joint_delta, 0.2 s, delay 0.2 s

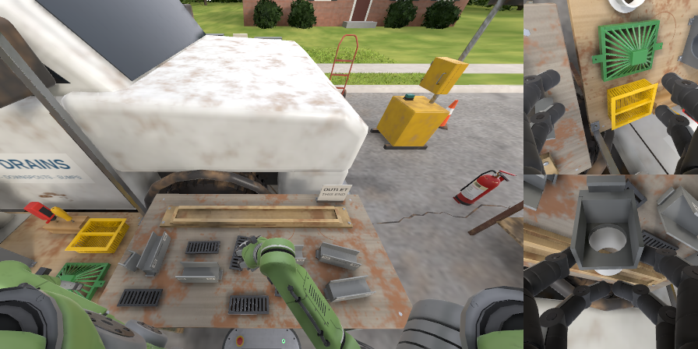R joints -42 -38 49 112 34 -110 -47, 363 49 1025, 41 34 -85, -57 82 5, 50, tips 18 -35 147, 18 31 147, -18 9 142, -18 -9 142. L joints 71 -30 76 70 35 -108 -131, 237 638 1031, 15 42 -89, 5 90 43, 95, tips 18 56 146, 18 -56 147, -18 -56 147, -18 56 147. Torso joints 808. Base. Head 0 45. Camera 112 1 1657, 71 0 -71, 0 -100 0

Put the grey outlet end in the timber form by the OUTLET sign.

R603481507495412502645486t500507499i500488497m500510503r500490503 L500500500500499500500500t500500500i500500500m500500500r500500500 B500500500 E501500
